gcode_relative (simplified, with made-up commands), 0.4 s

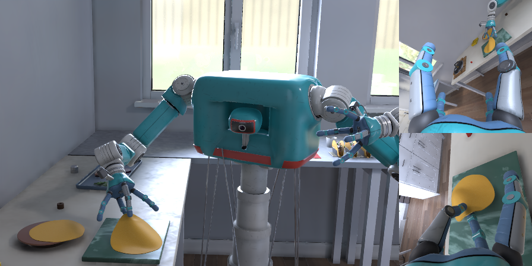R 573 -118 78, 38 68 -62, -29 -55 -78, 0, tips 0 -5 124, 83 0 118, 0 7 127, -83 0 118. L 303 360 317, 70 -70 -15, -71 -69 -11, 126, tips 0 73 123, 73 0 123, 0 -73 123, -73 0 123. Base. Camera 1505 676 569, -84 -51 -21, -52 85 2

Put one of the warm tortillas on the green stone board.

T1 G91 G1 X-17.3 Y-31.7 Z-39.2 A-0.3 B0.3 C0.0 S0.0
